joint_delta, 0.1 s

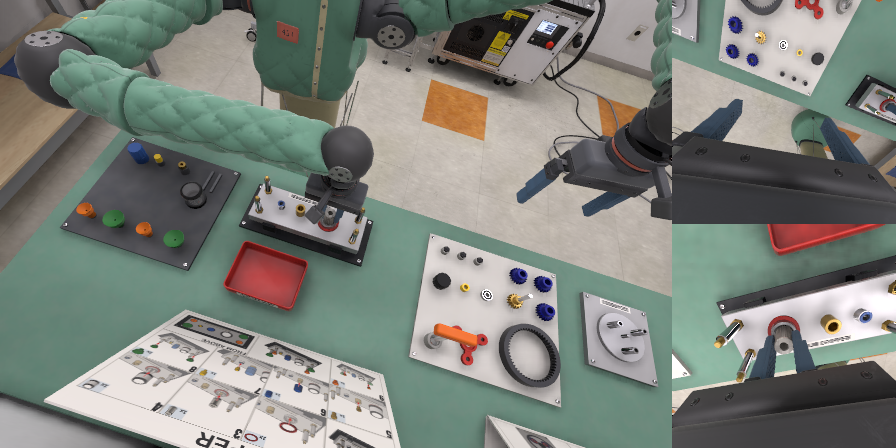R joints 99 14 -88 98 -81 93 -86, 685 164 75, 0 0 -100, -16 -99 0, 23. L joints -17 126 24 98 124 -89 20, 688 532 273, 0 0 -100, 0 -100 0, 110. Torso joints 480. Base. Camera 1011 140 678, -45 6 -89, -14 98 13

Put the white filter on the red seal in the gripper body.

R500501500504497497502512 B500500500
